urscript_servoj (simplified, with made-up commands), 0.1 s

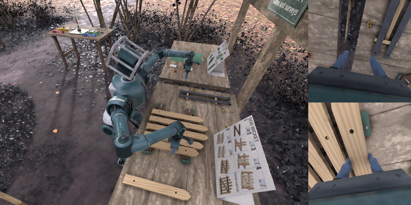R joints 119 61 -117 109 -77 84 44, 428 -300 68, 0 0 -100, 0 -100 0, 49. L joints 131 71 -120 90 -78 99 16, 433 451 141, 0 0 -100, -1 -100 0, 64. Torso joints 255. Base. Camera 407 -818 922, -16 71 -68, 97 24 2
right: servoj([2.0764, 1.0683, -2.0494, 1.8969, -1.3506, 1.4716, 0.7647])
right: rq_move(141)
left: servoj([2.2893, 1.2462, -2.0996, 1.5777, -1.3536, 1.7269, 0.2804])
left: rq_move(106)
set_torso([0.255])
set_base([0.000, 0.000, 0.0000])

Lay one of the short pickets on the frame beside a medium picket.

right: servoj([2.0673, 1.0683, -2.0514, 1.8972, -1.3563, 1.4645, 0.7646])
right: rq_move(164)
